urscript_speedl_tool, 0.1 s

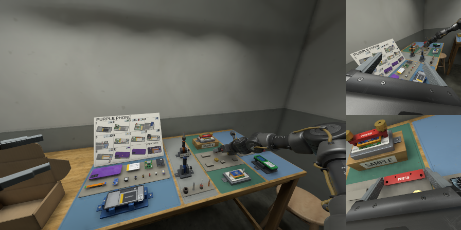R 349 485 704, -19 63 75, 97 0 25, 110. L -373 200 276, 64 7 77, 70 36 -62, 110. Base. Camera 509, 0 31 95, 100 0 0

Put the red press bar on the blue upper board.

speedl(in_tool([0.000, 0.000, 0.000, 0.00, 0.00, 0.00]), a=5) # right
rq_move(1) # right
speedl(in_tool([0.000, 0.000, 0.000, 0.00, 0.00, 0.00]), a=5) # left
rq_move(0) # left
set_base([0.000, 0.000, 0.00])
